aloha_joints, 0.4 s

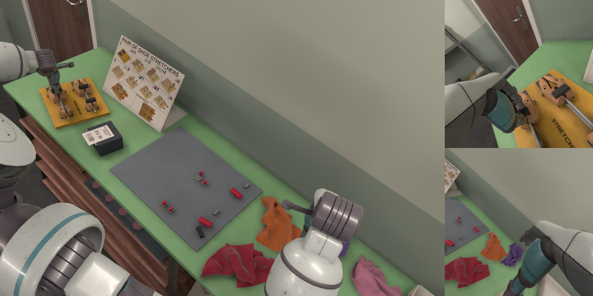R joints 30 67 47 108 75 -111 0, 465 -672 459, 0 0 -100, 100 0 0, 119, tips 21 -14 152, 30 130 154, 6 130 155. L joints 118 63 -117 84 -123 64 -89, 782 597 96, -1 -3 -100, -57 -82 3, 10, tips 22 -40 153, 32 -72 154, 9 -69 154. Torso joints 485. Base. Camera -152 -605 1303, 64 23 -74, 46 -88 13
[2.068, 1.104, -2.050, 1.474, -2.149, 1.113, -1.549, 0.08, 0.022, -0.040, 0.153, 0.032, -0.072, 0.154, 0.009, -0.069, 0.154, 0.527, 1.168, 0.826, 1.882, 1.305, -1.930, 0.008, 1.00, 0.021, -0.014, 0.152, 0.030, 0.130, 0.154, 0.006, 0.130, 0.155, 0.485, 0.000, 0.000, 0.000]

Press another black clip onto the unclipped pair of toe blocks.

[2.052, 1.110, -2.049, 1.477, -2.163, 1.078, -1.543, 0.00, 0.024, -0.075, 0.139, 0.030, -0.054, 0.147, 0.007, -0.053, 0.145, 0.527, 1.168, 0.825, 1.881, 1.305, -1.929, 0.008, 1.00, 0.021, -0.014, 0.152, 0.030, 0.130, 0.154, 0.006, 0.130, 0.155, 0.485, 0.000, 0.000, 0.000]
